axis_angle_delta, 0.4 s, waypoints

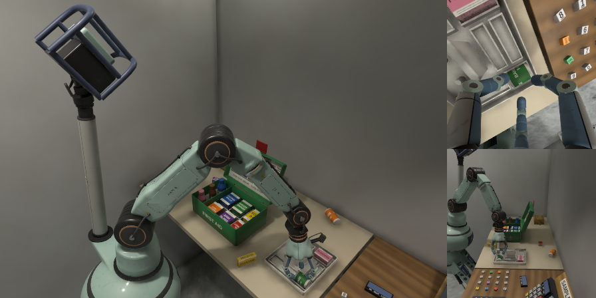R 367 -384 62, -1 -23 -97, -83 -54 13, 46, tips 0 -32 147, 23 14 145, -29 17 147. Base. Camera -263 -696 962, 57 64 -51, 75 -67 -1

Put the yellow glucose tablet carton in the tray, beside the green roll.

position: -5.4 12.1 2.8; rotation: 0.35 0.14 0.92 26.3; gripper: 4.5; thumb: 0.0 0.0 0.0; index: 0.2 0.1 0.1; middle: 0.2 -0.1 0.0
base: 0.0 0.0 0.0
